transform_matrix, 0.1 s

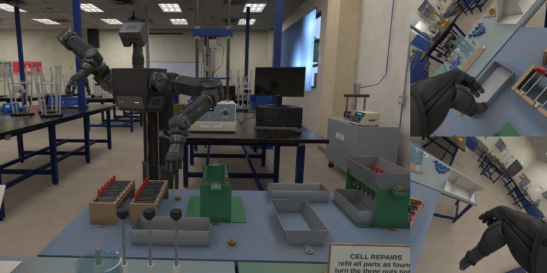R 410 -25 496, 0 0 -100, 100 0 0, 81, tips 13 -10 103, 18 89 104, 3 90 105, -11 90 102, -24 88 86. L 442 545 209, -13 -4 -99, -92 -37 13, 18, tips 12 -24 105, 20 -55 106, 5 -54 105, -8 -34 55, -18 -33 50. Base. Camera 1379 1298 562, -83 -53 -17, -54 84 1
right matrix: 0.000 1.000 -0.002 0.410 1.000 0.000 -0.001 -0.025 -0.001 -0.002 -1.000 0.496; gripper: 0.081; thumb: 0.013 -0.010 0.103; index: 0.018 0.089 0.104; middle: 0.003 0.090 0.105; ring: -0.011 0.090 0.102; little: -0.024 0.088 0.086
left matrix: 0.375 -0.918 -0.127 0.442 -0.927 -0.373 -0.041 0.545 -0.010 0.133 -0.991 0.209; gripper: 0.018; thumb: 0.012 -0.024 0.105; index: 0.020 -0.055 0.106; middle: 0.005 -0.054 0.105; ring: -0.008 -0.034 0.055; little: -0.018 -0.033 0.050
base: 0.000 0.000 0.000

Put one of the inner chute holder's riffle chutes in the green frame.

right matrix: -0.001 1.000 -0.002 0.410 1.000 0.001 0.000 -0.025 0.000 -0.002 -1.000 0.496
left matrix: -0.130 -0.984 -0.125 0.470 -0.991 0.129 0.019 0.496 -0.002 0.126 -0.992 0.197; index: 0.019 -0.054 0.106
